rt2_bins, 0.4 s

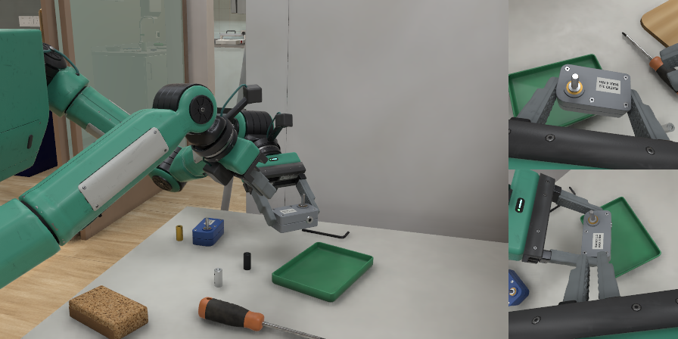R 677 -123 967, 49 49 -72, 71 -71 0, 10. L 721 -78 908, 46 -67 -58, -83 -56 0, 77. Camera 778 -948 1242, -14 95 -28, 99 14 0

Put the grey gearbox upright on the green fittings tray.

0 84 127 76 129 125 88 129 128 128 128 128 128 128 99
